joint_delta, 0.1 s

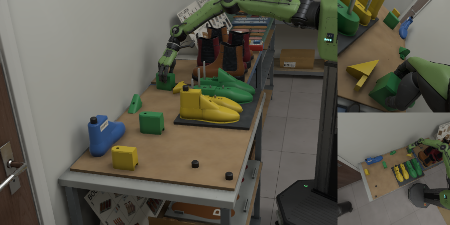R joints -51 107 55 38 87, 448 -660 65, 5 -17 -98, 95 31 -1, 39, tips 15 20 124, 22 74 125, 5 74 125, -10 43 56. Torso joints 662. Base. Camera 1711 798 746, -60 -69 -41, -74 67 -7

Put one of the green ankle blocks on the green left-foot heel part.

R501498504496497485t505544481i498475493m500476491r500499501 T510 B500500500
